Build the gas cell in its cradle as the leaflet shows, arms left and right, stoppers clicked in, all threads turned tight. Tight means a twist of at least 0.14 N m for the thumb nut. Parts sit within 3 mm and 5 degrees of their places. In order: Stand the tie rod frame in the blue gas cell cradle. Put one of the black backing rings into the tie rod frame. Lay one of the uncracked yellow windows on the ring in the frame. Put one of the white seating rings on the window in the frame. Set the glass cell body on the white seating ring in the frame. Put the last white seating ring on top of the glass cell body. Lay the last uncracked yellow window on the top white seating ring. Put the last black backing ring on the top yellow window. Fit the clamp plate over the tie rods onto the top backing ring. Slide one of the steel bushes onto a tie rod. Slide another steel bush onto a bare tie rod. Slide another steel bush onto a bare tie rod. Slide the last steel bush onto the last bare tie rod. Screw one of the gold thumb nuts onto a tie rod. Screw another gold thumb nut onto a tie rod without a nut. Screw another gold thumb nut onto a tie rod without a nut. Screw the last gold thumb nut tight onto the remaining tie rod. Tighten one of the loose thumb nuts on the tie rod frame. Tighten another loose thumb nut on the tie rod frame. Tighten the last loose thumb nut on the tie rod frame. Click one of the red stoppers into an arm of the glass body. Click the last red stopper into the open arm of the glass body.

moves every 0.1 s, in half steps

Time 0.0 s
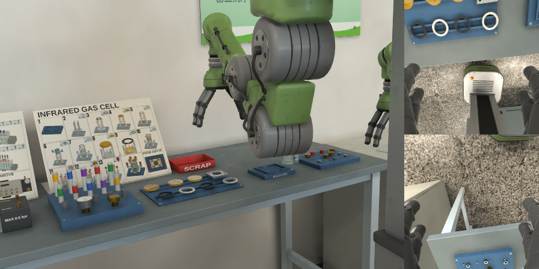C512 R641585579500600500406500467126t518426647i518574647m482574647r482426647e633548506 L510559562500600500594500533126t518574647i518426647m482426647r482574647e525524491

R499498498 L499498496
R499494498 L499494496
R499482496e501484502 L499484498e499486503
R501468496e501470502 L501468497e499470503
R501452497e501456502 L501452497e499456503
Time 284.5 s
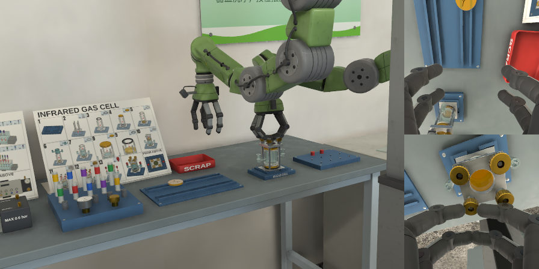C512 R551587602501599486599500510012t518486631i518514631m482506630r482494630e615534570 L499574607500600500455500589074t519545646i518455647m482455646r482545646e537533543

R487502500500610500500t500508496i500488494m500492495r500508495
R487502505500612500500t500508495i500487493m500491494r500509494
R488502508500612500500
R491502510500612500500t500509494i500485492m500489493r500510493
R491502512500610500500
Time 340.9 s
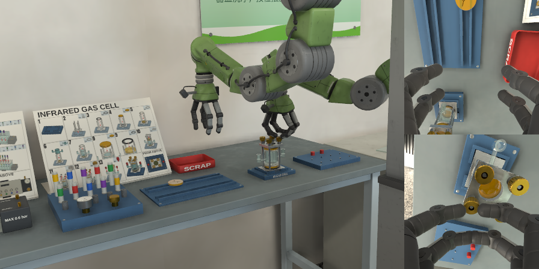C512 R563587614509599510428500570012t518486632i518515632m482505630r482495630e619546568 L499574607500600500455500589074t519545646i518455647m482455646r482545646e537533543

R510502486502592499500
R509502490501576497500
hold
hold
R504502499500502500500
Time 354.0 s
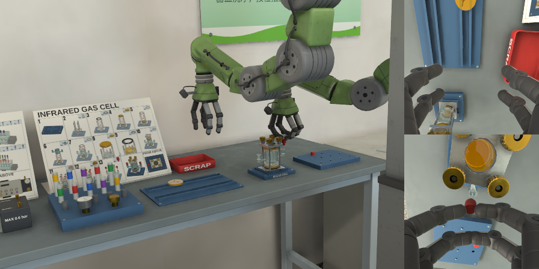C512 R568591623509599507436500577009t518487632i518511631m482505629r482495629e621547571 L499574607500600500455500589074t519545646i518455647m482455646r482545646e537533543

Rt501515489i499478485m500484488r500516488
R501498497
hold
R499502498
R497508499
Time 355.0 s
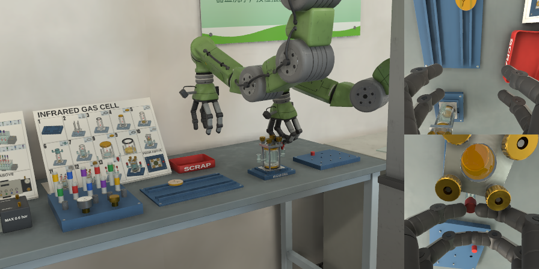C512 R567595622509599508435499576009t519487631i518512631m482505629r482495629e621548571 L499574607500600500455499589074t519545646i518455647m482455646r482545646e537533543

R505516496
R507520495
R505524496
R505526496
R505530496t499514492
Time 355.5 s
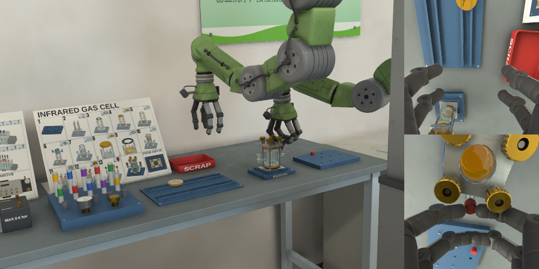C512 R567595622508599509435498576010t519487629i518512630m482505629r482495629e621549571 L499574607500600501455499589074t519545646i518455647m482455646r482545646e537533543

R507532495
R507534495
R507534495
Rt500515494i500478489
hold
hold
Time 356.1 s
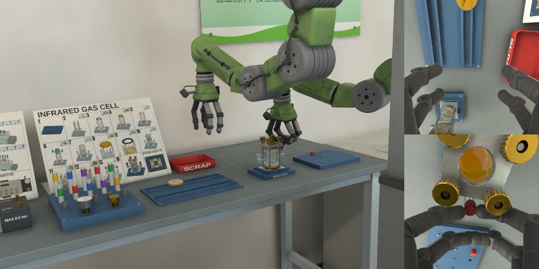C512 R566596622507599508435498576010t518486628i518512628m482505629r482495629e621549571 L499574606500600501455499589074t519545646i518455647m482455646r482545646e537533543

R509528495
R509522495
R509514495
R509508495
R507502495
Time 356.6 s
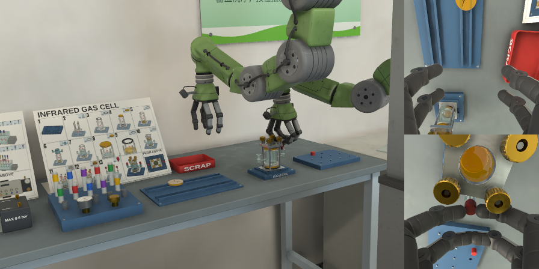C512 R566595622508599508436499576010t518487629i518512630m482505629r482495629e621549571 L498574607500600500455500589074t519545646i518455647m482455646r482545646e537533543

R508496497
R508494499
R506492500t500515490i500478485
R504492501
hold
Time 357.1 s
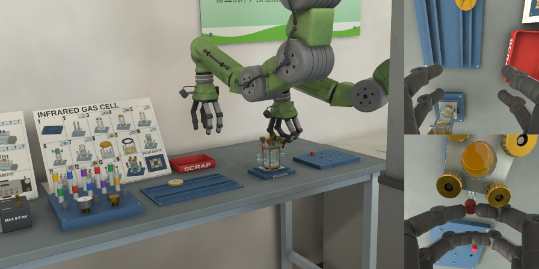C512 R567594623509599508435500576009t518487631i518512632m482505629r482495629e621548571 L499574607500600500455500589074t519545646i518455647m482455646r482545646e537533543

hold
hold
hold
R499502498
R499504498
R499506498
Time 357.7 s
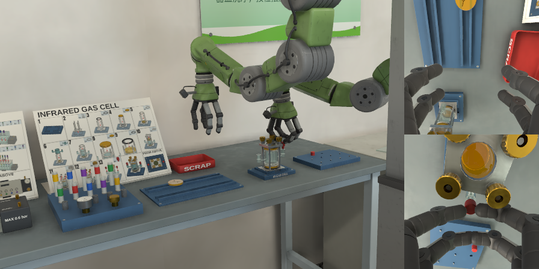C512 R567594623509599508435500576009t517487631i518512632m482505629r482495629e621548571 L498574607500600500455500589074t519545646i518455647m482455646r482545646e537533543

R502506499
R502508499
R504508499
R503508497
R505508496
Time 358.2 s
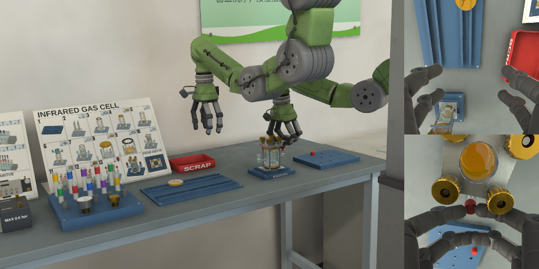C512 R567596623509599508435500576009t517487631i518512632m482505629r482495629e621549571 L498574607500600500455500589074t519545646i518455647m482455646r482545646e537533543

R505506496
R505504496
hold
hold
R503508497497500499500
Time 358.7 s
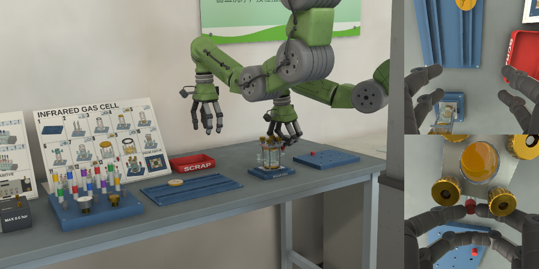C512 R567597623509599509435499576009t517487631i518512631m482505629r482495629e621549570 L498574607500600500455500589074t519545646i518455647m482455646r482545646e537533543

R503510497
R503514497
R502518495
R502520495
R503520497
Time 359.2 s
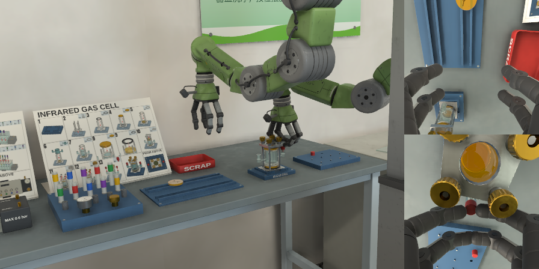C512 R567598623508599508435500576009t517487630i518512630m482505629r482495629e621549571 L499574607500600500455499589074t519545646i518455647m482455646r482545646e537533543

hold
R502518495t501514492i500478487
hold
hold
R502514495t500508497i500488495m500491495r500509495
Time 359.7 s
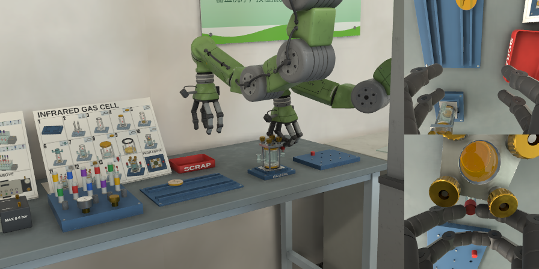C512 R567598623508599508435499576009t518487630i518512630m482505629r482495629e621549571 L499574607500600500455499589074t519545646i518455647m482455646r482545646e537533543

R504510494t499500500i500499500m500499500r500501500
Rt500499500i500501500m500501500r500499500
Rt500498500i500501500m500501500r500499500
R505504496t500497501i500502501m500502499r500498499
R504490499t500496500i500503500m500502499r500498499
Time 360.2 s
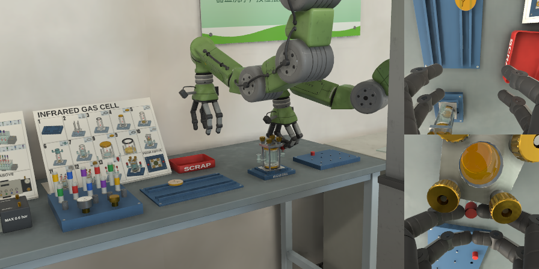C512 R567599622509599507435501576013t518485630i518514630m482507629r482492630e621550571 L498575607500600500455500589074t519545646i518455647m482455646r482545646e537533543

R504462499t500493500i500508501m500511500r500489500
R504436499t500496500m500511501r500489501
R508424504500492500500t500499501i500504501
R516430516500478500500m500505501
R534466537500450500500i500499500
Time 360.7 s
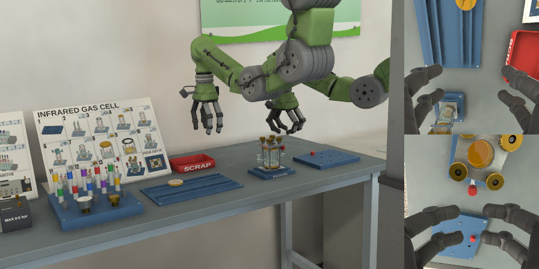C512 R569585624508599508430500572024t518480630i518521631m482518630r482481630e621545572 L499574607500600500455500589074t519545646i518455647m482455646r482545646e537533543

R551506554499422498500
R560540562499404498500
R560554562500400500500
R557560559503402501500
R554562557503402501500
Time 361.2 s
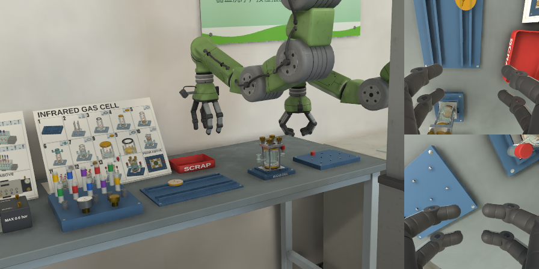C512 R582593639500599511400500500023t518481631i518520631m482519630r482481630e629549573 L499574607500600500455500589074t519545646i518455647m482455646r482545646e537533543

R554562557502400499500
R554560557502402499500
R546554547503414501500
R533546535501432502500
R519526519503460501500
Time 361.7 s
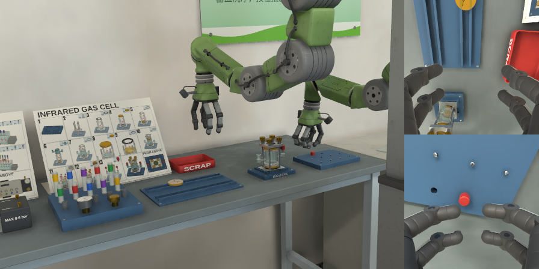C512 R593608652492599508430500429023t518481631i518520631m482519630r482481630e634549578 L499574607500600500455500589074t519545646i518455647m482455646r482545646e537533543

hold
R501498497502498499500
hold
R499498498500500500500
R499500498t501503500i500497500m500498500r500502500
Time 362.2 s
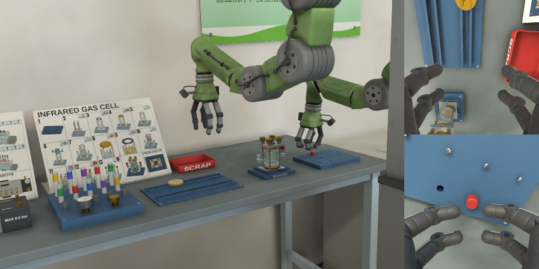C512 R594609653491599508435500424023t518481631i518520631m482519630r482481630e634550579 L499574607500600500455500589074t519545646i518455647m482455646r482545646e537533543

R499508498t501505500i500495500m500496500r500505500
R497514497i500495500m500495500
R499514496t500504500i500495500m500495500r500505500
R501510497i500495500m500495500r500505500
Rt500503500i500495500m500495500r500505500
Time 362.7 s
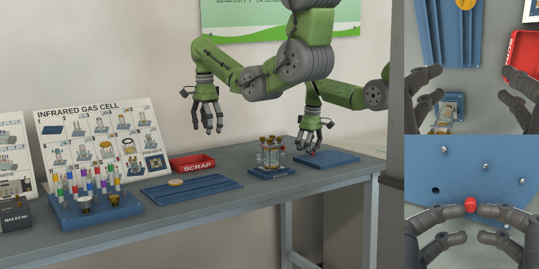C512 R594612653491599508435500424011t519487631i518513631m482514630r482487630e634550578 L499574607500600500455500589074t519545646i518455647m482455646r482545646e538533543

Rt500503500i500495500m500495500r500505500
Rt500499500i500500499m500495500r500505500
Ri500500499m500495500r500505500
Rm500495500r500505500
Rt500503499i500497499m500499499r500502499
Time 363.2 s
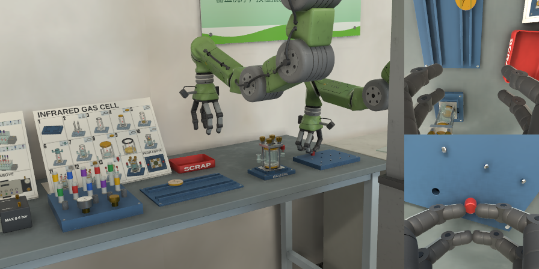C512 R594613653491599508435500424010t519486631i518512630m482507631r482493631e634550579 L499574607500600500455500589074t519545646i518455647m482455646r482545646e537533543

Rt500506497i500492496m500495496r500505496
Rt500505498i500493498m500496497r500504497
Ri500492496m500495497r500504497
Rt500506497i500491496m500495497r500505497
R499498498i500491495m500494497r500506497
R499488498t500507496i500490494m500493496r500506496
R499474498501498502500i500489494r500507496
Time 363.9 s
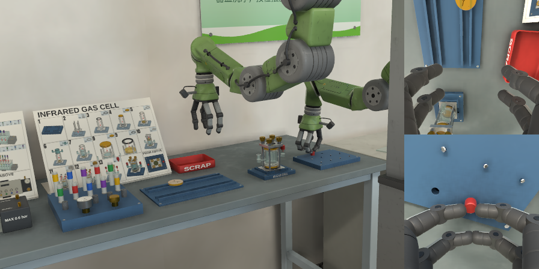C512 R593612653491599508435500424009t519487631i518512631m482506629r482494629e634550578 L499574607500600500455500589074t519545646i518455647m482455646r482545646e537533543

R493448492501490502500t500508495i500488493m500492495r500508495
R483428483500482500500i500487493m500491495r500509495
R463420468500474500500t500509495i500486492m500490494r500509494
R444424454500468500500r500510494
R432426445499466498500t500510494i500485491m500489493r500511493
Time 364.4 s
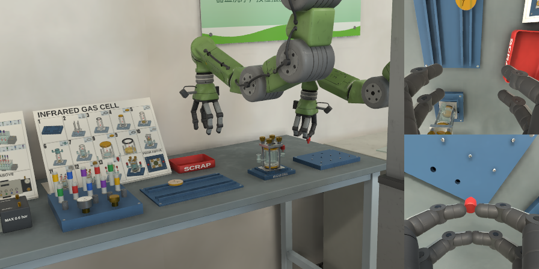C512 R586595647489599507449500414009t519487631i518512631m482506629r482494629e632547577 L499574607500600500455500589074t519545646i518455647m482455646r482545646e537533543

R430428444497466499500
R431428443498466501500t499511493i500483490m500487492r500512492
R431434443498466501500
R426454439498466501500t500512492i500482489m500486491r500514491
R419476433498466501500
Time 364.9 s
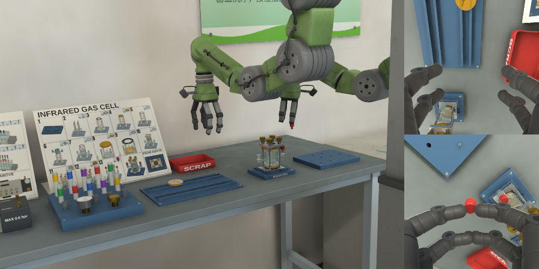C512 R568579632488599503476500403009t518487631i518512631m482506629r482494629e625542576 L499574607500600500455500589074t519545646i518455647m482455646r482545646e537533543

R414490430500466500500t500513491i500481487m500485489r500515489
R414494430500466500500
R414498429498466501500t500514491i500479486m500483489r500517489
R416500430498466501500t501515490i500479485m500483488r500517488
R419504433501468502500
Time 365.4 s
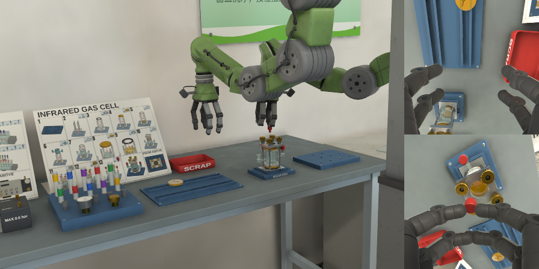C512 R546578614489599499507500400009t519487631i518512631m482506629r482495629e614539573 L498574607500600500455500589074t519545646i518455647m482455646r482545646e537533543

R428512438501470502500
R454534459499476503500
R481554481499486503500
R499558496
R504548501
